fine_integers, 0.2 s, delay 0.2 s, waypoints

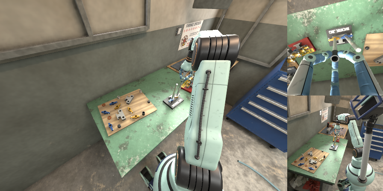R 336 -459 251, 1 1 -100, 64 77 1, 18, tips 0 -17 146, 15 7 146, -15 9 146. Base. Head -37 47. Camera 38 162 709, 55 -42 -73, -61 -80 0
33643,-45881,25076,10717,29515,178,1786,0,-1738,14603,1453,745,14635,-1479,857,14634,0,0,0,-6516,8147

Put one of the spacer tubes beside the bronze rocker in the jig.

33560,-45933,22334,10575,29093,2265,289,0,-896,14231,282,200,14049,-326,215,14063,3,2,-4,-6512,8147
